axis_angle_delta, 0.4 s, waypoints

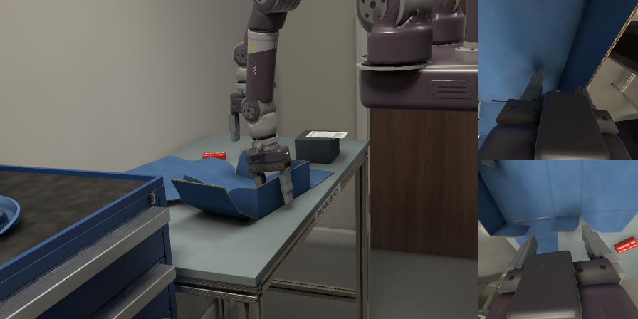R 515 -120 905, 1 -1 -100, 100 -5 1, 90. L 376 37 800, -16 1 -99, -99 2 16, 54. Base. Camera -206 1253 1266, 47 -84 -26, -88 -47 -6

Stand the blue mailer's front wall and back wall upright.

right position: 2.6 -0.7 -5.8; rotation: 0.08 -0.05 -1.00 4.2
left position: 0.0 0.0 -0.4; rotation: 0.13 0.97 0.19 0.7; gripper: 5.4
base: 0.0 0.0 0.0
